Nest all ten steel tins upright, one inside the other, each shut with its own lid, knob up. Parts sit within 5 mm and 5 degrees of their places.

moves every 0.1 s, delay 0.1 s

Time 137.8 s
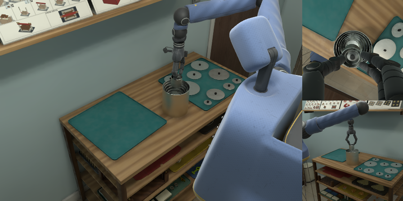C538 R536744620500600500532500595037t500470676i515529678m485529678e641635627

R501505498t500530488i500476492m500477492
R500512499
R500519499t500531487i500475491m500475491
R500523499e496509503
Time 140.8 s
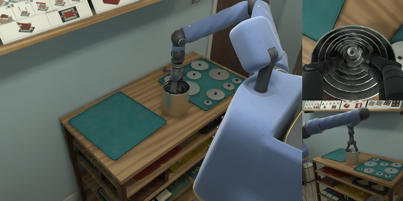C538 R535776620500600500532500595044t500466677i515532678m485531678e634648631

R500491499
R500487499
R500488498m500501500
R500492498m500499500
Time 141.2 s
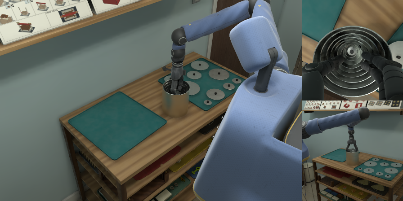C538 R535773620500600500532500595045t500466677i515533678m485534679e635647631

hold
hold
hold
Rt500505501i500499501m500498501
Rt500524503i500500506m500500505
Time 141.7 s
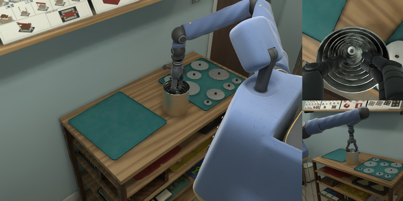C538 R535772620500600500532500595044t500466677i515533678m485533679e635647631

Rt500550498i500486509m500486509
Rt500568485i500480509m500480509
Rt500557480i500479505m500480505
Ri500486501
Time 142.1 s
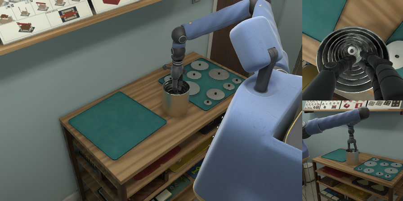C538 R535772620500600500532500595000t500510677i515525688m485526688e635647631

Rt500524485m500487498
Rt500522486i500486498m500486498
Rt500521485i500487499m500486499
Rt500518487m500487499
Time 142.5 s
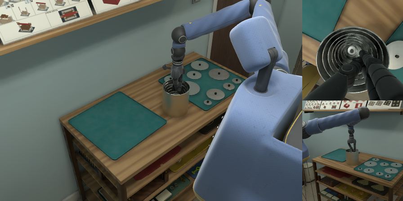C538 R535772620500600500532500595000t500522676i515528691m485527691e635647631

R501497500t500518486i500487499m500487499
Ri500492499m500488498
R501499500t500521484i500491499m500486498
R500502499t500522483i500491499
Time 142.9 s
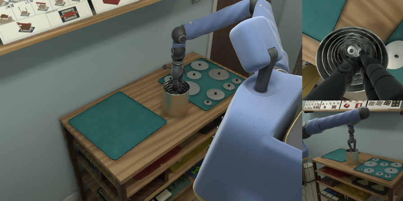C538 R535772620500600500532500595000t500519677i515527692m485527692e635647631

R500503499
R500503499t500523482m500489499
R500503499t500528477i500493499
R500502498t500526478m500490499
